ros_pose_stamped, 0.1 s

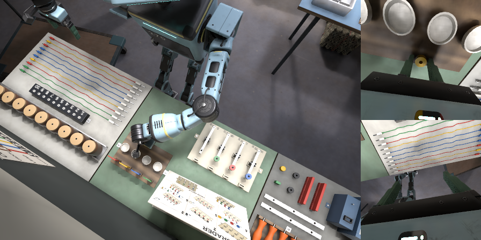R 362 -338 381, 0 0 -100, 0 -100 0, 110. L 578 134 22, 1 0 -100, -1 -100 0, 35. Base. Camera 682 399 1107, -27 -15 -95, -48 88 0
right_pose: {position: {x: 0.3616, y: -0.3376, z: 0.3810}, orientation: {x: -1.000, y: 0.000, z: -0.001, w: 0.001}}
right_gripper: {position: 0.1100}
left_pose: {position: {x: 0.5779, y: 0.1339, z: 0.0219}, orientation: {x: -1.000, y: 0.005, z: -0.003, w: 0.002}}
left_gripper: {position: 0.0354}
base: {forward: 0.0000, left: 0.0000, turn_left: 0.000}

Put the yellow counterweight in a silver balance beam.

right_pose: {position: {x: 0.3615, y: -0.3374, z: 0.3808}, orientation: {x: -1.000, y: 0.000, z: -0.001, w: 0.001}}
left_pose: {position: {x: 0.5780, y: 0.1340, z: 0.0216}, orientation: {x: -1.000, y: 0.005, z: -0.003, w: 0.002}}
left_gripper: {position: 0.0005}
